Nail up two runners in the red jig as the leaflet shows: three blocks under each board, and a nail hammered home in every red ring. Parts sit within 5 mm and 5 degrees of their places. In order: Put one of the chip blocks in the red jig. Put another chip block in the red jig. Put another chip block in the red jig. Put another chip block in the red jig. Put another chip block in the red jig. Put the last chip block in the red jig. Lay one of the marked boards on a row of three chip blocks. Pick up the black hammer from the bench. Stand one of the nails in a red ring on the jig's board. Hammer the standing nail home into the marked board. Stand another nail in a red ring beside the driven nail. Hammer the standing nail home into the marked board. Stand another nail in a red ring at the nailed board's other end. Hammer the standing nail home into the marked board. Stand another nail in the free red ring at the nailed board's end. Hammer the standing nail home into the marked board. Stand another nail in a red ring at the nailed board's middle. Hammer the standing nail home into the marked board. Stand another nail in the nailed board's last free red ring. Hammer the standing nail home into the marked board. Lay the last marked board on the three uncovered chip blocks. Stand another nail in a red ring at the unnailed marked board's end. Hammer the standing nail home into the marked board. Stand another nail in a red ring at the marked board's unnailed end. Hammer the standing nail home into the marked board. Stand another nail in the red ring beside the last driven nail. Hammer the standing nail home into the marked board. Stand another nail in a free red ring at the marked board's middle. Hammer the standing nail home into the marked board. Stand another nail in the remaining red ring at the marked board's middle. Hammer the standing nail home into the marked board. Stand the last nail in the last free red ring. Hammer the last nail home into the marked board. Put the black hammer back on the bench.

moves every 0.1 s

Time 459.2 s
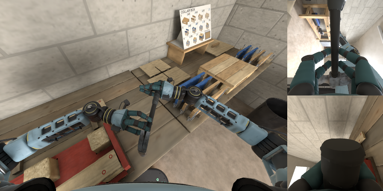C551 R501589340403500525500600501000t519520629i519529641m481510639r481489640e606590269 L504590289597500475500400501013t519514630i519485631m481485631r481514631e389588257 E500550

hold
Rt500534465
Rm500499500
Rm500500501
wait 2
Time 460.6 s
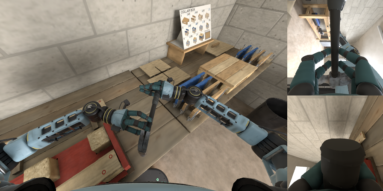C551 R501589340403500525500600501000t519520629i519529641m481511639r481489640e606590269 L504590289597500475500400501013t519514630i519485631m481485631r481514631e389588257 E500550

Rm500496499
Rm500495499
hold
hold
Lt500479490i500537475m500537475
Rm500498499
hold
hold
Rm500498500
Rm500499500
hold
hold
Rm500499500
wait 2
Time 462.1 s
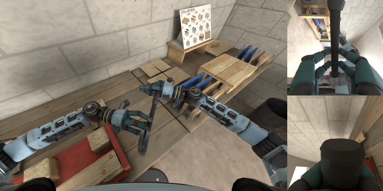C551 R501589340403500525500600501000t519520629i519529641m481510639r481489640e606590269 L504590289597500475500400501013t519514630i519485631m481485631r481514631e389588257 E500550

Rm500499500
Rm500499500
Rm500500501
Rt499534465
Rm500499500
Rm499500500 L500500499t500489496i500521490m500521490r500480491
Lt499500500i500499500m500499500r500499500
Rm500499500 Lt500502500i500498500m500498500r500502500
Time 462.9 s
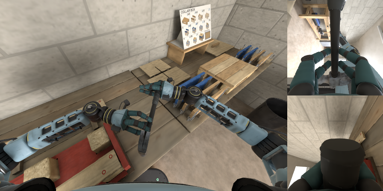C551 R501589340403500525500600501000t518520629i519529641m481515641r481489640e606590269 L504590289597500475500400500015t518514630i519483631m481483631r481514631e389589257 E500550

Lt500504500i500497500m500497500r500504500
Rm500496499 Lt500511500i500492499m500492499r500512500
Lt500515500i500485499m500486499r500516500
Rm500494499 Lt500512501i500486499m500487499
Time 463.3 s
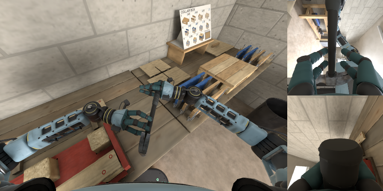C551 R501589340403500525500600502000t518520629i519529641m481516640r481489640e606590269 L504590289597500475500400500036t518525631i519473631m481471631r481524631e389589257 E500550

Rt500534465m500492499 Li500489499m500490499
Rm500493499 Lt500503500i500497500
Rm500490498 Li500502500m500498500
Rm500487498 L495502500i500504501m500504501
